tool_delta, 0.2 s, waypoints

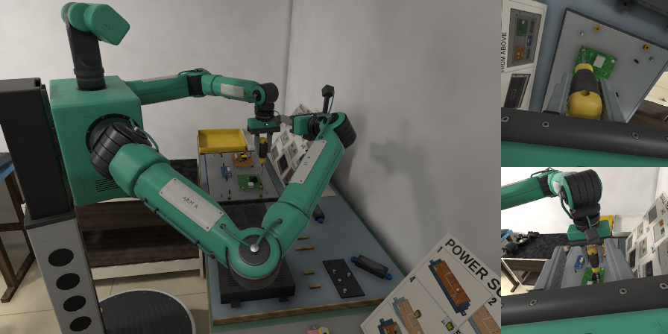R 134 303 941, -41 14 90, 91 0 41, 49. L 58 485 1116, 0 100 -1, -95 0 -32, 33. Base. Camera 684, 1 45 89, 100 -3 0

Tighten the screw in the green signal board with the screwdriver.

R500501500 L499501504499499562467 B500500500
